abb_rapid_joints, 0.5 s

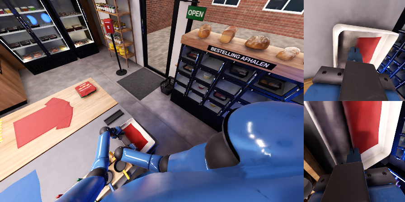R joints -53 10 67 -24 -92 32, 365 9 27, 18 -43 -88, 34 -81 47, 2. L joints -4 16 60 27 -64 18, 549 87 26, 18 -43 -89, 35 -81 47, 2. Torso joints 816. Base. Camera 102 -28 938, 60 -23 -77, -36 -93 0
T_ROB_R: MoveAbsJ [-52.6,10.2,67.1,-23.9,-91.8,32.1], vmax, fine, tool0;
T_ROB_R: g_MoveTo 2.1;
T_ROB_L: MoveAbsJ [-4.4,15.5,59.6,27.4,-64.5,17.8], vmax, fine, tool0;
T_ROB_L: g_MoveTo 2.0;
Set_torso [816.3];
Set_base [0.0,0.0,0.0];

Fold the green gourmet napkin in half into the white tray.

T_ROB_R: MoveAbsJ [-52.7,10.3,67.1,-23.9,-91.9,32.1], vmax, fine, tool0;
T_ROB_R: g_MoveTo 20.1;
T_ROB_L: MoveAbsJ [-4.4,15.4,59.9,27.4,-64.5,17.8], vmax, fine, tool0;
T_ROB_L: g_MoveTo 20.0;
Set_base [0.1,-0.1,0.0];
